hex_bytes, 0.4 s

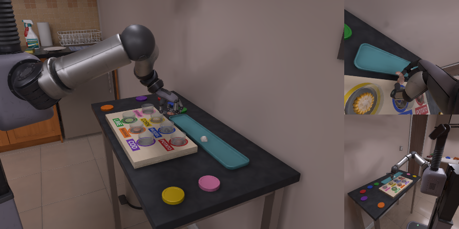R -10 412 952, 0 100 0, 98 0 -18, 15, tips 14 19 90, 14 58 92, 5 37 57, -8 35 51. Base. Camera 1336, -1 40 92, 100 2 0

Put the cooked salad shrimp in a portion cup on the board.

B2747980A7F57F6654D75800800800800800800800800800800800800800800800
